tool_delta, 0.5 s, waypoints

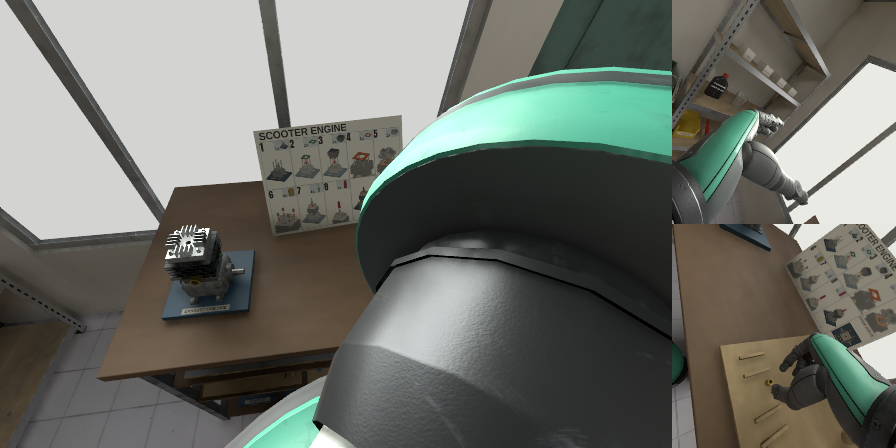R 246 586 356, 1 100 1, -78 0 62, 11, tips 15 28 124, 15 65 125, 6 43 74, -10 40 66, -21 39 59. L -552 124 -160, -6 9 99, 99 14 5, 96, tips 15 12 123, 21 -106 124, 4 -106 125, -13 -107 122, -28 -104 102. Base. Head -54 48. Camera 644, 0 74 67, 100 0 0

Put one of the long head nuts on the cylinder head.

R501498538499500499501t500500500i500500500m500500500r500500500l500501499 L500500500 B500500500
